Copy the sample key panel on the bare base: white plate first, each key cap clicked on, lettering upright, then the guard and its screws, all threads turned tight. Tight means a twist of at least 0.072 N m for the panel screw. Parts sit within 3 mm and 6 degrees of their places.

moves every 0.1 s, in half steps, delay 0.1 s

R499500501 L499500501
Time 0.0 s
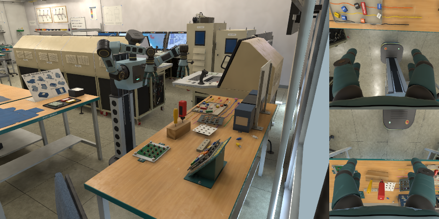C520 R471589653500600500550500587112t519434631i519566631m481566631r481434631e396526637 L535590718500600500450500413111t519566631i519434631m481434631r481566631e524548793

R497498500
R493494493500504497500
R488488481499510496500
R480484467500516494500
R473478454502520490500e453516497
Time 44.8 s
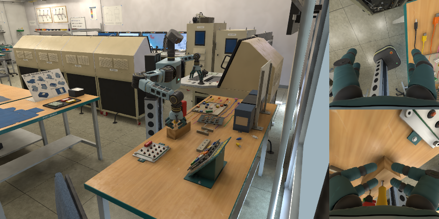C520 R518644581497598520401499487024t519480609i519520609m481520609r481480609e457576611 L577620827500600500570500428111t519566631i519434631m481434631r481566631e505584843

R629470574501436499500
R626472580501436499500
R621474587501434499500
R615476595501434499500
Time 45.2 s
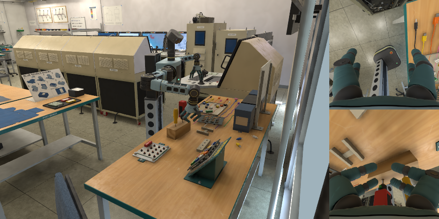C520 R538639593490598518412499453024t519480609i519520609m481520609r481480609e468576604 L577620827500600500570500429111t519566631i519434631m481434631r481566631e505584843

R606480603501432499500
R598484611500432497500
R590490618500432497500
R581494626501434499500e621506492
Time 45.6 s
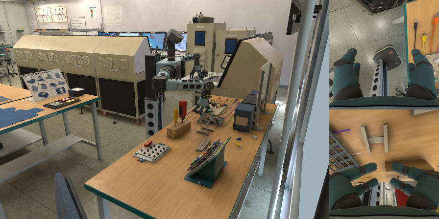C520 R558636612484598512439499421024t519480609i519520609m481520609r481480609e488578598 L577620827500600501570500429111t519566631i519434631m481434631r481566631e505584843

R571500633501434499500e623502503
R561504637501436499500e621500513
R550510639501438499500
R541514642501440499500
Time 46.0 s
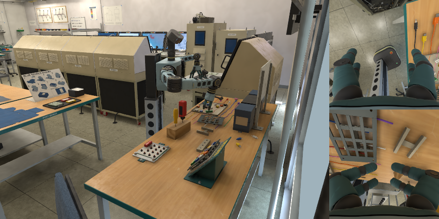C520 R571636636480598504477499403024t519480609i519520609m481520609r481480609e511579598 L577620827500600501570500429111t519566631i519434631m481434631r481566631e505584843

R533520644501442499500
R525522645501444499500
R518526646503446500500
R513528646503448500500e607512581
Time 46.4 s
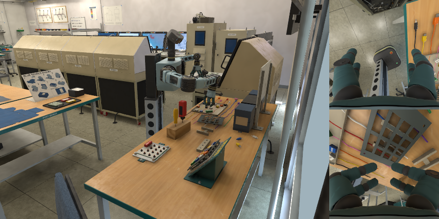C520 R577640662480598496514499401024t519480609i519520609m481520609r481480609e533581606 L577620827500600501570500428111t519566631i519434631m481434631r481566631e505584843

R507532646503450500500 Le500498500
R501534646501450499500
R497534644501452499500
R493536645501454499500
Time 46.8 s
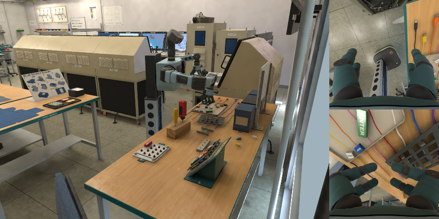C520 R578645689481598490545499411024t519480609i519520609m481520609r481480609e553584623 L577620827500600500570500429111t519566631i519434631m481434631r481566631e505584843

R492536644501456499500
R489536644503456497500
R487536640504458499500
R486536633504460499500
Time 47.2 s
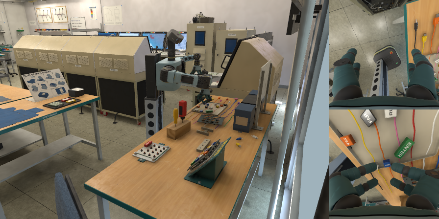C520 R577652715484598485568499427024t519480609i519520609m481520609r481480609e564588647 L577620827500600500570500429111t519566631i519434631m481434631r481566631e505584843

R487530607501468499500
R491522576501476499500
R497512541
hold
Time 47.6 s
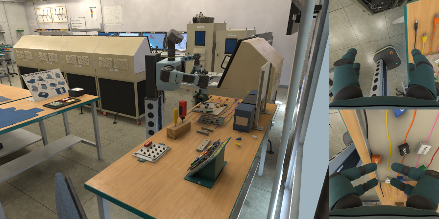C520 R575657734487597482581500442024t519480609i519520609m481520609r481480609e566591668 L577620828500600500570500429111t519566631i519434631m481434631r481566631e505584843

R499500501
hold
R499500499501500499500
R499500499 B500501500
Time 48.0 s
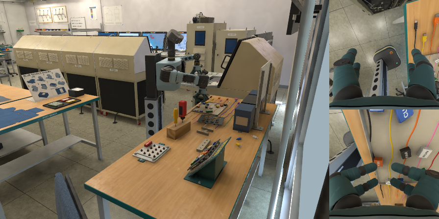C520 R575657735488598483582500442024t519480609i519520609m481520609r481480609e566591670 L577620827500600500570500428111t519566631i519434631m481434631r481566631e505584843

B502508500
B506521501
B510533502
B511539502
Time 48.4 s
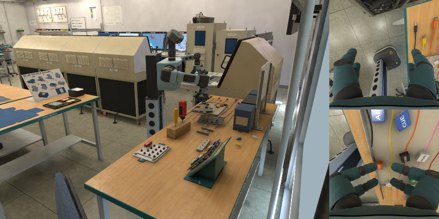C520 R578657739488598484582500443024t519480609i519520609m481520609r481480609e568591674 L580619832500600501570500429111t519566631i519434631m481434631r481566631e507584847

B510536502
B508527501
B504513501
hold
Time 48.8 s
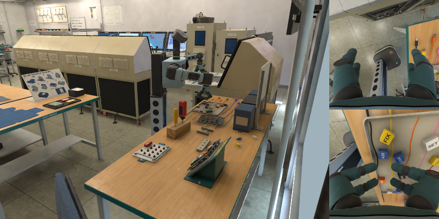C520 R586657754488598482582500443024t519480609i519520609m481520609r481480609e577591688 L588621847500600500570500429111t519566631i519434631m481434631r481566631e515584861

hold
hold
hold
hold
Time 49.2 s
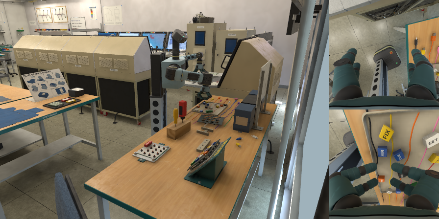C520 R586657752488598483582500443024t519480609i519520609m481520609r481480609e577591687 L587620845500600501570500429111t519566631i519434631m481434631r481566631e515584861

hold
hold
R494520497501502499500
R493540501501504499500
